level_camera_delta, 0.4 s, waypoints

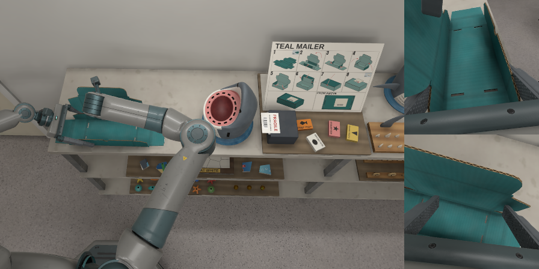R -333 1099 621, -3 89 45, 100 -1 9, 128. L -445 1209 580, 82 57 -1, -2 1 -100, 120. Base. Camera 1230, 0 91 42, 100 0 0

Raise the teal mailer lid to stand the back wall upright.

R506501426493442498500 L426496491500501500496 B500500500
